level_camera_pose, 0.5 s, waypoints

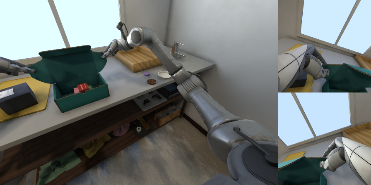R -190 217 601, -79 59 -20, -24 0 97, 5, tips 16 36 134, 17 67 136, 7 47 80, -11 43 71. L -460 217 430, 52 59 62, 77 0 -64, 6, tips 16 -35 134, 17 -68 135, 7 -47 80, -11 -43 71. Base. Head -22 38. Camera 393, 0 62 78, 100 0 0
R452554400421559480476500597005t500500500i500500500m500500500r500500500 L385554358552559562577500436006t500500500i500500500m500500500r500500500 B500500500 E500500

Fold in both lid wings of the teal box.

R452554400420559486483500598000t501508500i501488500 L385554357549559565580500440000t500495500i500507500
